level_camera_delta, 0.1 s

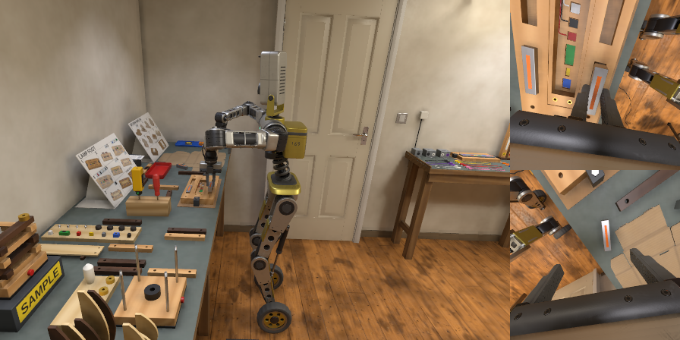R -186 589 1876, 0 100 0, -95 0 32, 110. L -201 667 1527, -1 100 0, 100 1 1, 19. Base. Camera 742, 2 35 94, 100 -5 0

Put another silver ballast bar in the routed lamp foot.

R500500500 L500504500504500500490
